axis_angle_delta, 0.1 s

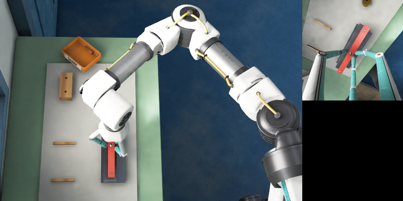R 465 -310 82, 1 -2 -100, -99 16 -1, 22, tips 0 -23 200, 11 10 198, -10 10 198. Base. Camera 540 180 1544, -13 -39 -91, -98 18 7

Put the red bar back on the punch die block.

position: 0.2 -2.2 2.2; rotation: 0.01 0.01 1.00 3.5; gripper: 4.0; thumb: 0.0 -0.7 0.0; index: 1.0 0.4 0.1; middle: -1.2 0.4 0.1
base: 0.0 0.0 0.0
